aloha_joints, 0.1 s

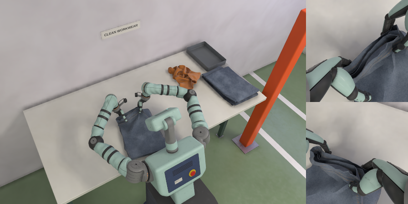R joints 111 52 -65 89 135 -104 119, 565 -29 81, -53 45 -72, 75 -14 -64, 19, tips 14 30 103, 17 71 108, 3 52 107. L joints 99 47 -49 80 146 -129 105, 563 84 65, -71 -21 -67, -70 13 70, 64, tips 13 -2 104, 18 -78 106, 4 -78 105. Torso joints 83. Base. Camera -496 550 1554, 56 -36 -75, -52 -86 3
[1.736, 0.829, -0.864, 1.395, 2.543, -2.247, 1.838, 0.79, 0.013, -0.002, 0.104, 0.018, -0.078, 0.106, 0.004, -0.078, 0.105, 1.931, 0.899, -1.132, 1.552, 2.360, -1.809, 2.081, 0.23, 0.014, 0.030, 0.103, 0.017, 0.071, 0.108, 0.003, 0.052, 0.107, 0.083, 0.000, 0.000, 0.000]

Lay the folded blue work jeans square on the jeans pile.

[1.745, 0.817, -0.868, 1.369, 2.544, -2.253, 1.830, 0.87, 0.013, 0.002, 0.104, 0.018, -0.081, 0.106, 0.004, -0.082, 0.105, 1.938, 0.898, -1.132, 1.542, 2.368, -1.817, 2.078, 0.05, 0.014, 0.040, 0.099, 0.018, 0.074, 0.108, 0.004, 0.040, 0.102, 0.083, 0.000, 0.000, 0.000]
